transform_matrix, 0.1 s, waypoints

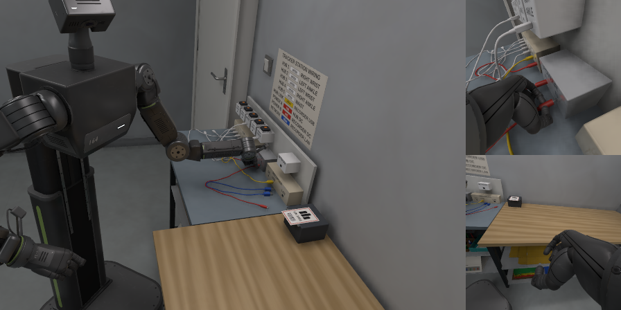R 270 -317 180, -13 51 -85, 97 26 0, 14, tips 14 20 90, 14 58 91, 6 36 62, -8 34 55, -18 33 50. L 419 607 13, 41 25 -88, 67 -74 10, 1, tips 15 -29 90, 16 -46 92, 6 -38 52, -9 -37 47, -18 -35 43. Base. Camera 802 -715 843, -31 81 -49, 91 41 10
right matrix: -0.219 0.966 -0.134 0.270 0.819 0.257 0.513 -0.317 0.530 0.003 -0.848 0.180; gripper: 0.014; thumb: 0.014 0.020 0.090; index: 0.014 0.058 0.091; middle: 0.006 0.036 0.062; ring: -0.008 0.034 0.055; little: -0.018 0.033 0.050
left matrix: 0.621 0.669 0.408 0.419 0.627 -0.736 0.253 0.607 0.470 0.098 -0.877 0.013; gripper: 0.001; thumb: 0.015 -0.029 0.090; index: 0.016 -0.046 0.092; middle: 0.006 -0.038 0.052; ring: -0.009 -0.037 0.047; little: -0.018 -0.035 0.043
base: 0.000 0.000 0.000

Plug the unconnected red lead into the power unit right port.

right matrix: -0.219 0.967 -0.130 0.270 0.819 0.254 0.514 -0.317 0.531 0.006 -0.848 0.180; middle: 0.006 0.036 0.061
left matrix: 0.622 0.668 0.408 0.420 0.626 -0.737 0.253 0.608 0.470 0.098 -0.877 0.013; gripper: 0.000; thumb: 0.017 -0.044 0.082; index: 0.018 -0.032 0.082; middle: 0.006 -0.037 0.053
base: 0.000 0.000 -0.001
